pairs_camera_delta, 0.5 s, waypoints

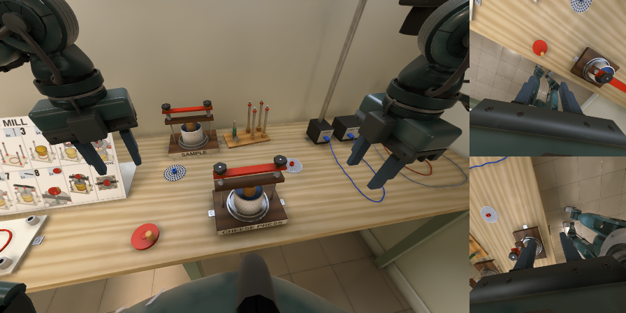R 234 25 329, 0 74 68, 17 67 -72, 47. L -209 10 332, 0 74 67, 91 -28 31, 47. Base. Head 5 42. Camera 546, 0 -74 -67

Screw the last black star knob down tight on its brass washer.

R: position x=+12 y=+6 z=-14 rotation rx=+0.1 ry=-15.0 rz=-14.1 | L: position x=+0 y=+0 z=+0 | base forward=+0 left=+0 turn_left=+0.0 | head pan=-0.2 tilt=+0.0
